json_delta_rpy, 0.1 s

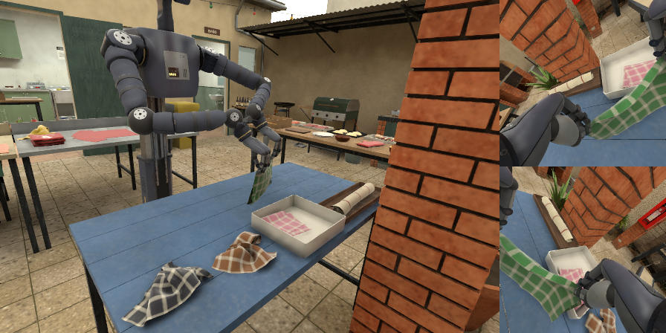R 578 24 204, 2 2 -100, 90 43 2, 0, tips 21 45 123, 22 57 128, 6 48 125, -13 47 121, -27 49 110. L 499 224 202, 2 -1 -100, -96 -27 -1, 0, tips 17 -39 124, 22 -53 126, 4 -52 125, -13 -47 122, -27 -49 110. Base. Camera 1105 -740 529, -57 75 -32, 79 62 4

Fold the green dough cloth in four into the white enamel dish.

{"right": {"position": {"x": 2.9, "y": 1.0, "z": -7.8}}, "left": {"position": {"x": 3.0, "y": 0.8, "z": -7.7}}}
